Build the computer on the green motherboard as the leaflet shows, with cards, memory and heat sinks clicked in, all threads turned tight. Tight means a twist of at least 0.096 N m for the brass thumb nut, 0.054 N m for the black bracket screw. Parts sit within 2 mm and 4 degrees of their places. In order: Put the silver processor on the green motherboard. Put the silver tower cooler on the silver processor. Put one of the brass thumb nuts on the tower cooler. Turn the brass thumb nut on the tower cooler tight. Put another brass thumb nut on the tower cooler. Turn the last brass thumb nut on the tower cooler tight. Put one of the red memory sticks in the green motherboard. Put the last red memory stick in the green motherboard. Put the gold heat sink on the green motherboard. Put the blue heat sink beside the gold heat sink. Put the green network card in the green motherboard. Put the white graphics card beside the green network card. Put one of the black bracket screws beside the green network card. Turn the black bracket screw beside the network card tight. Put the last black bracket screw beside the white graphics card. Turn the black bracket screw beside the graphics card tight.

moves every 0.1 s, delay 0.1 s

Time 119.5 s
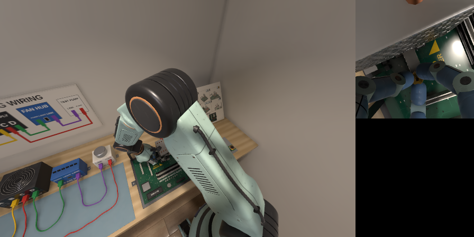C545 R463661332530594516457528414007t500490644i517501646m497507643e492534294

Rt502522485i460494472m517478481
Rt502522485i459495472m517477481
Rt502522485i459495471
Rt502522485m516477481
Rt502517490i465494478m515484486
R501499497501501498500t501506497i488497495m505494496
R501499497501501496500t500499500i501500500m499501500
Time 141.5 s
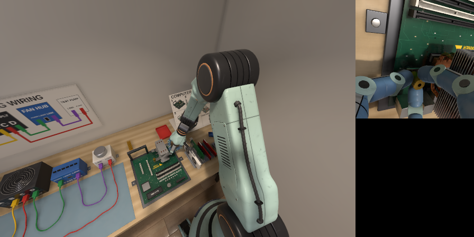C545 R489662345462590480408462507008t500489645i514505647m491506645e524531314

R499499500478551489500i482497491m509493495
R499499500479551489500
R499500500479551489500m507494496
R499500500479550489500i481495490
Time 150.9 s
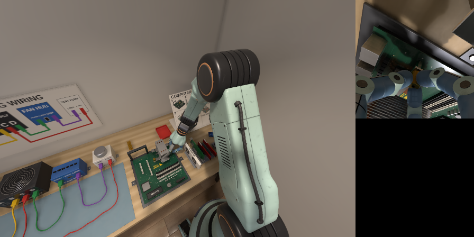C545 R489661345461590480539496408008t500489644i510505644m487507647e524531314

R499500500495510497500t500507497i493495496m512488491
hold
hold
R501501500498500504500t500505498i494497497m509491494
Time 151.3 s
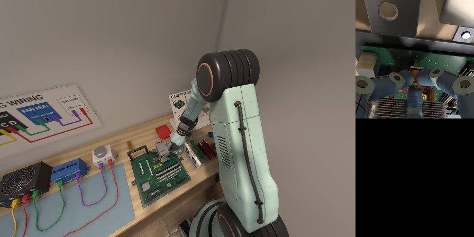C545 R489661345462590479513483402008t500490644i510505645m487507647e524531314

R502501501498497508500t500502499i498499499m503497498
R501501501507480510500t500499500i501501500m499501500
R500500501518461512500t500497500i503502500m498502500
R500500500523452513500t500495500i505502500m497502499
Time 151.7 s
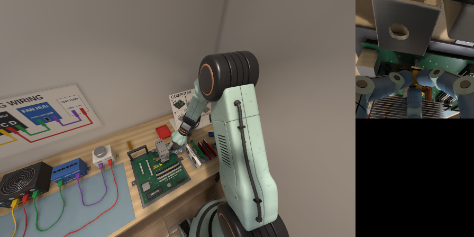C545 R489661345456587477526487404010t500489644i511506645m485508647e526532316

R501500500524451514500t500491501i508504501m495504499
R501500500524452514500t500491502
R500500500525451514500t500495501i504503501m497502500
R500500500525452513500t500498501i502502501m499500500
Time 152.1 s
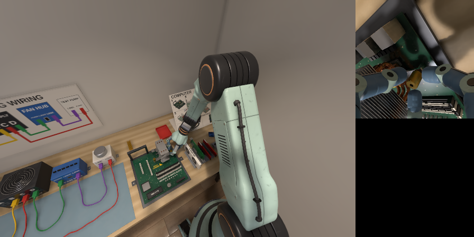C545 R490661345456587476581526448025t500480645i518509645m481511646e526532316

R500500500524452513500
R500500500524452513500
R500500501524451514500
R500500500524452513500
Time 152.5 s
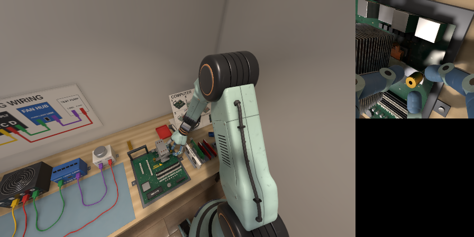C545 R490661345456587477583549526029t500478646i519511646m480511646e526532316

R500500500524451513500
R500500500524451513500
R500500500524451514500
R501500500524451514500
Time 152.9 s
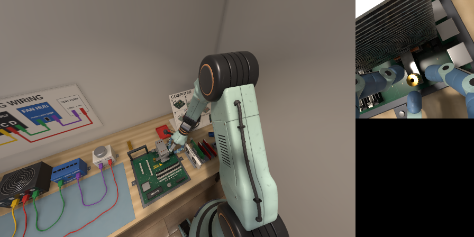C545 R490661345456587476530539587029t500478646i519511646m480511646e526532316

R501500500524451513500
R500500500525451513500
R500500500524452514500
R500500500524452514500
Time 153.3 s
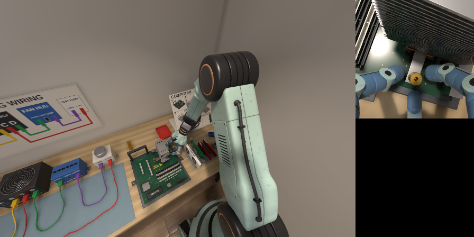C545 R490661345456587476457503590029t500478646i519511646m480511646e526532316

R500500501524451513500
R500500500524452513500
R500500500525451513500
R500500500524452513500
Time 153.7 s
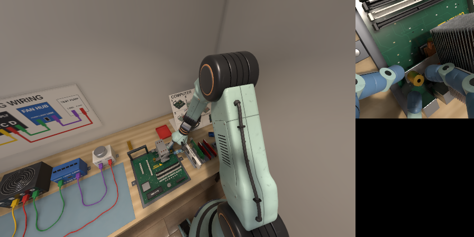C545 R490661345456586476413465534029t500478646i519511646m480511646e526532316

R500500500524452513500
R500500500525451513500
R500500500523455512500
R500500500514471508500
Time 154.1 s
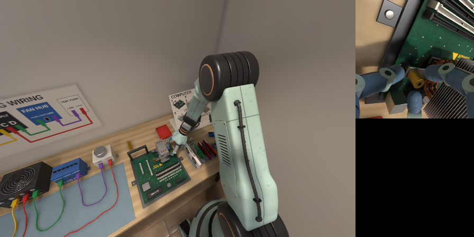C545 R490661345456587476425450456029t500478646i519511646m480511646e526532316

hold
R500500500501499501500
hold
R500500500500500500500
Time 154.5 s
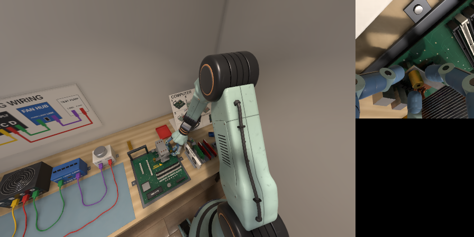C545 R490661345456587477444453432029t500478646i519511646m480511646e526532316

hold
R500500500500500499500t500506500i495498500m505497500
R499500499502500496500t500511500i490495500m510494500
R497501498503500494500t500504500i497498500m504498500
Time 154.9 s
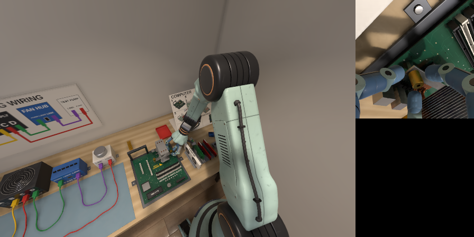C545 R490661345456587476443453432027t500479647i519511646m481511646e526532316

R497500498502500496500t500504498i494496497m506497497
R499500499501500498500t500507496i490494494m510495494
Rt500511495i486492493m514492493
R500500500499504499500
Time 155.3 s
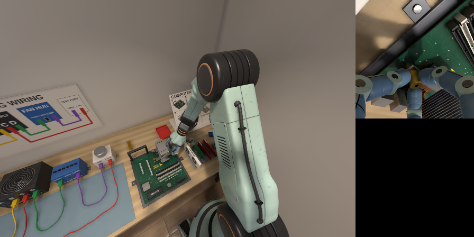C545 R489662345462590479441459431011t500487645i512507645m487507645e525531314

R500500500491521495500t500508497
R500500500483540491500m513493493
R500500500479549489500
R500500500479550489500i486495492
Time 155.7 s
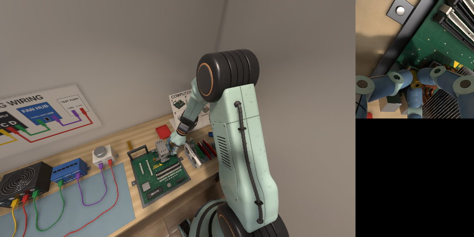C545 R489661345462590479421457458009t500488645i512505646m489507646e524531314

R500500500479550489500
R500500500478550488500i484496492m510492494
R499500500478551488500
R500500501479551489500
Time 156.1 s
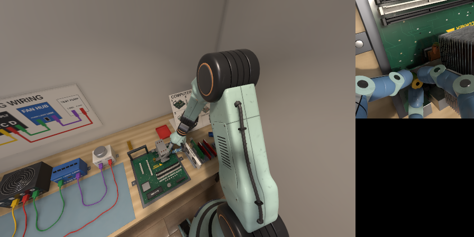C545 R489662345462590479412471537009t500488645i513505646m491507645e524531314

R500500501479550489500i483497491m508493495
R500500501478550489500
R500500500478551488500
R500500500478551488500t500510495i483498491m507493496
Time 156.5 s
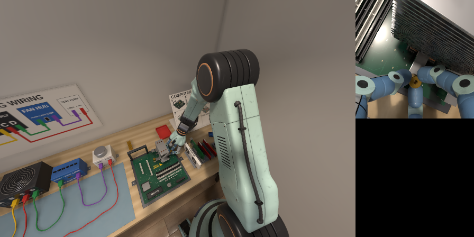C545 R489661345462590479461504592009t500487646i513505646m490506644e524531314

R500500500479550489500
R500500500479550489500
R500500500478551489500t501511494i490494494
R500500500478551489500i494492496
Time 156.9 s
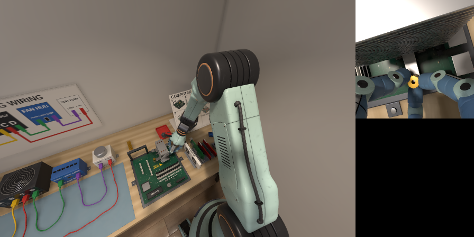C545 R489662345462590480536535587008t500486647i507509644m490506644e524531314

R500500500478551488500
R500500500478551488500
R499500500479550489500t500513493i494492496m506493496
R499500500479551488500
